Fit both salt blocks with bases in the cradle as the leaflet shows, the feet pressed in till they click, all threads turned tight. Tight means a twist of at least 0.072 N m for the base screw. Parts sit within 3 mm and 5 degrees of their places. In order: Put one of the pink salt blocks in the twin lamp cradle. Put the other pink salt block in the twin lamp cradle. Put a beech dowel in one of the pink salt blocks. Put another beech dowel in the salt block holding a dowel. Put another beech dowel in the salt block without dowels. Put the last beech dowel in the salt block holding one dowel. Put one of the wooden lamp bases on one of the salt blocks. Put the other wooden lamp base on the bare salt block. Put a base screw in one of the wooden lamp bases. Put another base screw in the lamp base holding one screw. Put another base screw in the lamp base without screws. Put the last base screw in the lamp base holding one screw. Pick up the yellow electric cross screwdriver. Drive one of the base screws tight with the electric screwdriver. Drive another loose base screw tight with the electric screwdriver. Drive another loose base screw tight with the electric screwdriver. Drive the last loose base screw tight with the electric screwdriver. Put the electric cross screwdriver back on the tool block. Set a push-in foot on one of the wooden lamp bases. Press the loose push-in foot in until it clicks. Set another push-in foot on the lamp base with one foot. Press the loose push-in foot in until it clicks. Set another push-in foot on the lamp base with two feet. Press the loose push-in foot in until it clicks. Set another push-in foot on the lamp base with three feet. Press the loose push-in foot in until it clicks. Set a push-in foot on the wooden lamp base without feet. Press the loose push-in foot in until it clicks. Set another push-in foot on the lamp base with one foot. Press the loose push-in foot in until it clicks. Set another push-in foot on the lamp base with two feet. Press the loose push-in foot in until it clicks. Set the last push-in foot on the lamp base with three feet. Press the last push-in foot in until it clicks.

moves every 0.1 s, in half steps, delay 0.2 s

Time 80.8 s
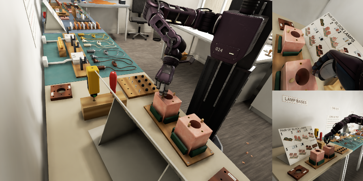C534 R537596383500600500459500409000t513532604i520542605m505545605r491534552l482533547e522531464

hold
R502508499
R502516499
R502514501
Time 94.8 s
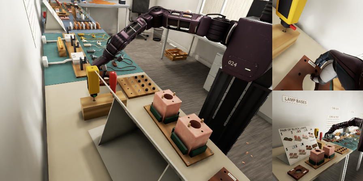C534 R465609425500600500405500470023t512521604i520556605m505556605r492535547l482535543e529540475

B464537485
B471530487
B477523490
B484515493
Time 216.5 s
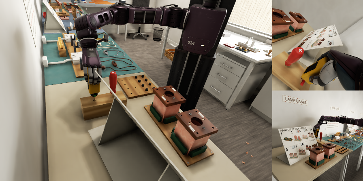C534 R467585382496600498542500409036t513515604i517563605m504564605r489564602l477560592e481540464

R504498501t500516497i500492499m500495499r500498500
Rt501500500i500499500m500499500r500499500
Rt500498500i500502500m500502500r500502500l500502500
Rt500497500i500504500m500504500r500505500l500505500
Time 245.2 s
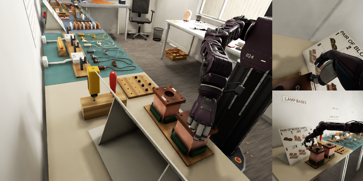C534 R556592330501600500460500408028t512520604i520560605m505560606r491533555l482533550e585547414

R495462526e460476536
R491464555
R484472577
R479478595
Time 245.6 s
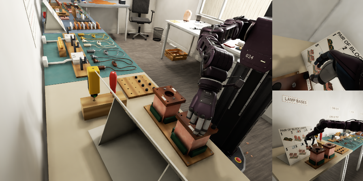C534 R555587333500600500460500408028t513519605i520560605m505560606r491533555l482533550e581544418

R478484606
R478488612
R478492612e457492614
R478498612
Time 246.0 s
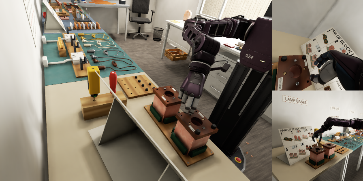C534 R552584349500600500460499409028t513519605i520560605m505560606r491533555l482533550e568542437

R477502610
R477506610
R475508611
R475512611
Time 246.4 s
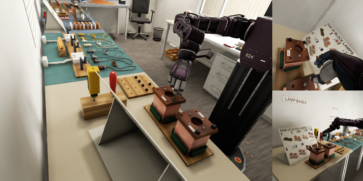C534 R546583374500600499460499409028t513519605i520560605m505560606r491533555l482533550e561541460

R477514610e507500604
R477518610
R477520608
R478526606
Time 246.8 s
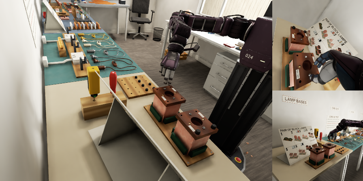C534 R541586396500600499460499409028t513519605i520560605m505560606r491533555l482533550e561543481

R479532604
R479538604
R478544600
R479554595e535504565
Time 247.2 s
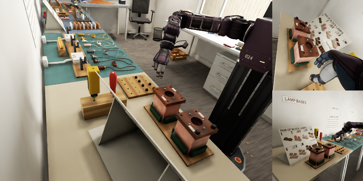C534 R537592418500600499460500409028t513519605i520560605m505560606r491533555l482533550e566545500

R479562589e534502555
R483574578
R487586566
R491586542
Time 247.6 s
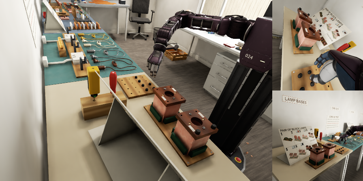C534 R532603436500600500460500408028t513519605i520560605m505560606r491533555l482533550e573546513

R496578524
R500560506
R502544501
R502522499
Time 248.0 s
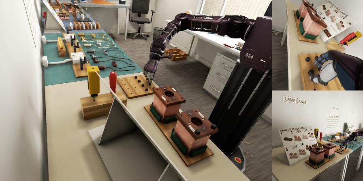C534 R531618444500600500460500408028t513519605i520560605m505560606r491533555l482533550e575550516

R502508499
Rt499500500
Rm501500500
hold
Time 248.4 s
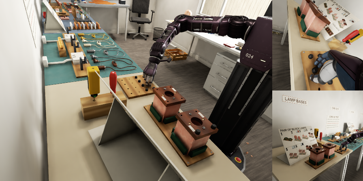C534 R531623445500600500460500409028t513519605i520560605m505559605r491533555l482533550e575552515

Rt499506500i500495500m500495500
hold
Ri500495500m500497500
Rt500507499i500495500m500502500
Rt500508499i500495500
Ri500494500
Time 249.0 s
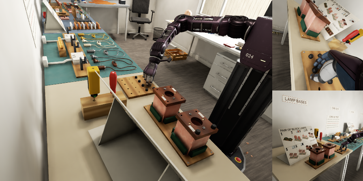C534 R531623445500600500460500409021t513521605i520554605m505555606r491533555l482533550e575552515

Rt500506500i500494500
Rt500506500i500494500
Rt500503499i499498499m500498499
Rt501508497i499497498m500496499r500500499l500500499
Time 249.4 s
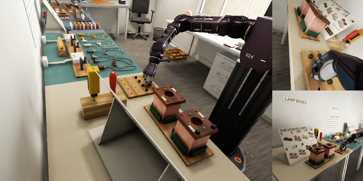C534 R531623445500600500460500409015t513526605i521549606m505558606r491533555l482533550e575552515

Rt501511496i498496497m500495498r500500497l501500498
Rt501510497i499495498
R501494498r500500497l501500498
R501480498i499494498m500499500l500500498
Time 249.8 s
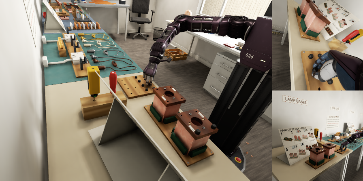C534 R531623445500600500460500408010t512528604i520549605m505553604r492533554l482533549e575552515

R501460498t502506498r500500498l500500498
R505440495t502504499i498494498r500500498l500500498
R508424485r500501498
R514412469m500500501l500501499
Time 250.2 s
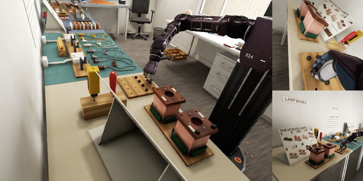C534 R531618445500600500460500409010t512529604i521549605m505553604r492533551l482533546e575551516

R521410450t502505499i499495499l500501499
R529416434
R536428421t502507498i499494498m500500499r500501499e476484467
R539440412m500499499l500500499e470486454
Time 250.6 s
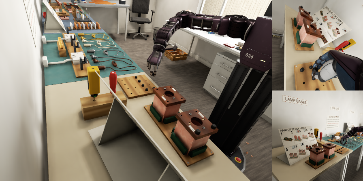C534 R534601437500600500460500409010t512528604i520549606m505553605r492534549l482534545e575547516

R542452407t502508498r500501499l500501499e467490443
R543462403t502506498r500501499e466494433
R544470400t502505499m500501500e467490426
R544476398l501500500
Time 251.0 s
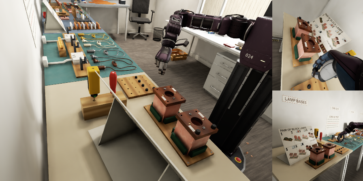C534 R541590420500600500460500409010t512528604i520549606m505553604r492535548l482535544e570544507

R546482398t501503499i499496498r500500501l501499501
R546486398i499496499r500499502
R546492398l500499502
R547496395
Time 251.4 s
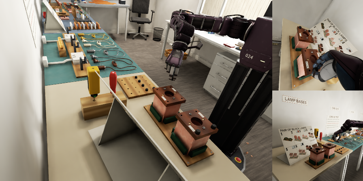C534 R549586400500600500460500409011t512527604i520549605m505554604r492536549l482534544e563543490

R547500395
R546506398e503500401
R545512402
R541516411t502506499i499495498
